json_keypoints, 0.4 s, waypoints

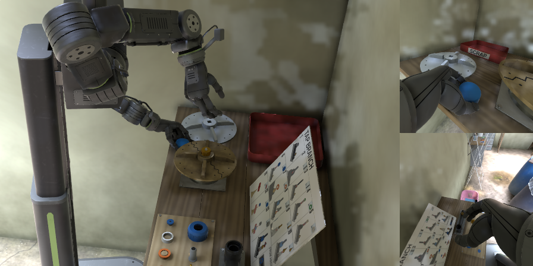R 338 -315 503, 62 12 -77, -32 -86 -39, 40, tips 12 13 104, 20 66 105, 5 66 105, -8 34 55, -18 32 50. L 323 163 15, 47 -58 -67, -78 -63 0, 29, tips 14 -11 104, 14 -67 105, 5 -38 53, -9 -36 47, -19 -35 42. Base. Camera 93 -1470 1279, 14 79 -59, 99 -13 6
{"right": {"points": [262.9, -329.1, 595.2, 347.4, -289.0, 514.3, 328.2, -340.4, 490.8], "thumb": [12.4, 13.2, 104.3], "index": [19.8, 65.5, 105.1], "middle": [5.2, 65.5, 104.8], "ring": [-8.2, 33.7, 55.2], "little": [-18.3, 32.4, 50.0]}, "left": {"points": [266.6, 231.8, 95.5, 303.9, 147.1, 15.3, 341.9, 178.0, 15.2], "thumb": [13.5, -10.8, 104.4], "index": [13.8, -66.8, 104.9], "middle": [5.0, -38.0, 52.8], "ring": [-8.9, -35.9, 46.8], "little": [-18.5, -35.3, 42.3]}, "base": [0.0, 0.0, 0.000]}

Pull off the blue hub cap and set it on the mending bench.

{"right": {"points": [262.8, -329.1, 595.1, 347.3, -289.1, 514.2, 328.1, -340.5, 490.8], "thumb": [12.5, 13.1, 104.3], "index": [19.9, 65.7, 105.1], "middle": [5.1, 65.7, 104.9], "ring": [-8.2, 33.7, 55.1], "little": [-18.1, 32.4, 50.0]}, "left": {"points": [266.8, 231.4, 94.6, 301.2, 144.6, 14.3, 344.6, 180.0, 14.1], "thumb": [13.5, -4.6, 103.4], "index": [13.1, -73.7, 105.0], "middle": [5.0, -37.9, 52.9], "ring": [-8.9, -34.9, 47.7], "little": [-18.5, -35.3, 43.3]}, "base": [-0.2, 0.1, 0.000]}
